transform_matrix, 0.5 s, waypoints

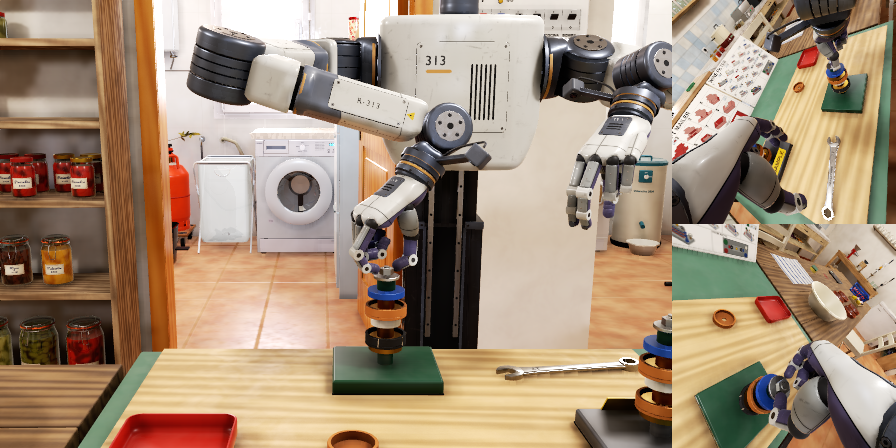R 437 -135 161, 0 0 -100, 53 -85 0, 11, tips 18 28 107, 18 66 107, 6 43 74, -10 40 66, -21 39 59. L 404 157 245, 0 0 -100, -76 65 0, 77, tips 15 -1 124, 24 -92 125, 6 -93 125, -10 -40 66, -22 -39 60. Base. Camera 1378 -158 423, -98 -5 -20, -5 100 0
right matrix: 0.848 0.530 0.001 0.437 0.530 -0.848 -0.002 -0.135 0.000 0.002 -1.000 0.161; gripper: 0.011; thumb: 0.018 0.028 0.107; index: 0.018 0.066 0.107; middle: 0.006 0.043 0.074; ring: -0.010 0.040 0.066; little: -0.021 0.039 0.059
left matrix: -0.655 -0.756 -0.001 0.404 -0.756 0.655 -0.004 0.157 0.004 -0.001 -1.000 0.245; gripper: 0.077; thumb: 0.015 -0.001 0.124; index: 0.024 -0.092 0.125; middle: 0.006 -0.093 0.125; ring: -0.010 -0.040 0.066; little: -0.022 -0.039 0.060
base: 0.000 0.000 0.000

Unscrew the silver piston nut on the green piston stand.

right matrix: 0.822 0.569 -0.004 0.437 0.569 -0.822 -0.002 -0.135 -0.004 0.000 -1.000 0.161; gripper: 0.005; thumb: 0.017 0.033 0.106; index: 0.018 0.062 0.107; middle: 0.006 0.044 0.074; ring: -0.010 0.040 0.065; little: -0.021 0.039 0.060
left matrix: -0.655 -0.756 -0.001 0.404 -0.756 0.655 -0.004 0.156 0.003 -0.002 -1.000 0.245; middle: 0.006 -0.092 0.125; little: -0.021 -0.040 0.060
